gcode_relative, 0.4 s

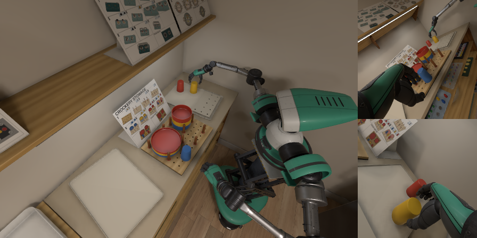R 381 -732 990, 14 -2 -99, 98 -15 15, 70, tips 15 4 125, 21 89 126, 4 88 126, -12 90 122, -27 84 109. L 461 139 1085, 10 -36 -93, -24 90 -37, 31, tips 15 -24 125, 21 -70 125, 3 -70 125, -13 -71 122, -28 -72 110. Base. Camera 683 465 1895, -10 -65 -75, -99 11 4

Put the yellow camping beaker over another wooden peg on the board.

T1 G91 G1 X-0.3 Y-0.2 Z-17.4 A0.0 B0.3 C0.0 S57.5
T1 M100 (thumb) 0.2 5.7 0.0
T1 M100 (index) -0.1 -5.8 0.0
T1 M100 (middle) 0.1 -6.5 0.0
T1 M100 (ring) 0.1 -5.8 0.0
T1 M100 (little) 0.2 -7.5 -0.1
T2 G91 G1 X0.0 Y0.0 Z0.0 A0.0 B0.0 C0.0 S31.4
